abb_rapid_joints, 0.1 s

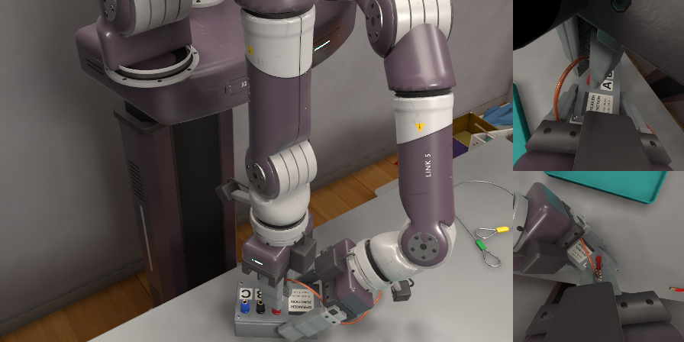R joints 6 21 56 99 3 4 -22, 331 -218 901, 1 0 -100, 21 -98 0, 16. L joints -34 94 -12 70 -123 -59 32, 335 -190 848, -55 -50 -67, -67 74 -1, 74. Torso joints 818. Camera 663 -593 1527, -54 55 -64, 71 71 0
T_ROB_R: MoveAbsJ [6.2,20.7,56.3,99.0,3.3,3.6,-21.9], vmax, fine, tool0;
T_ROB_R: g_MoveTo 15.6;
T_ROB_L: MoveAbsJ [-34.0,93.7,-12.4,70.4,-123.2,-59.3,31.8], vmax, fine, tool0;
T_ROB_L: g_MoveTo 73.6;
Set_torso [818.2];

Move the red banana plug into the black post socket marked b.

T_ROB_R: MoveAbsJ [6.0,22.6,55.8,98.4,-0.6,2.6,-17.8], vmax, fine, tool0;
T_ROB_R: g_MoveTo 12.6;
T_ROB_L: MoveAbsJ [-34.0,95.0,-12.4,69.1,-123.2,-59.5,31.9], vmax, fine, tool0;
T_ROB_L: g_MoveTo 63.7;
